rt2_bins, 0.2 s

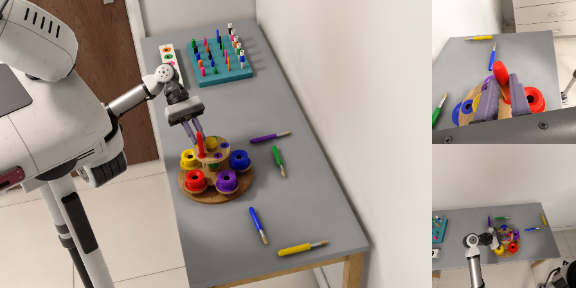R 556 80 187, -9 -86 -50, -99 10 0, 16. Base. Camera -19 -1097 1334, 35 66 -67, 83 -54 -10

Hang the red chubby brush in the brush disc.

0 128 128 128 128 128 128 186 128 128 128
